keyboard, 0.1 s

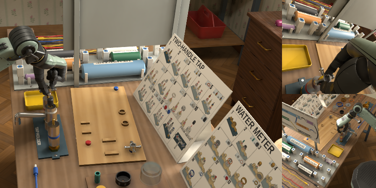R -245 779 1176, 0 100 0, 47 0 88, 5, tips 20 39 148, 21 73 149, 9 54 76, -13 52 67. Base. Camera 929, 5 55 83, 100 -9 0

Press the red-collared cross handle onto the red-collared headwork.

> d1 f3 x5
